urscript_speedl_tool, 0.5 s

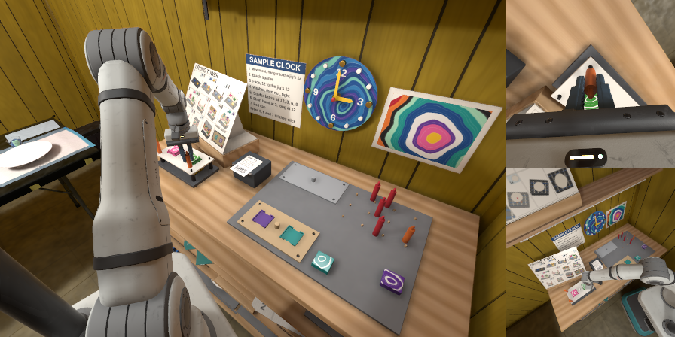R -267 528 736, 0 100 0, -98 0 -20, 16. Camera 660, -2 63 78, 100 4 0

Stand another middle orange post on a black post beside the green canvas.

speedl(in_tool([0.000, 0.000, 0.029, 0.00, 0.00, 0.00]), a=5)
rq_move(254)
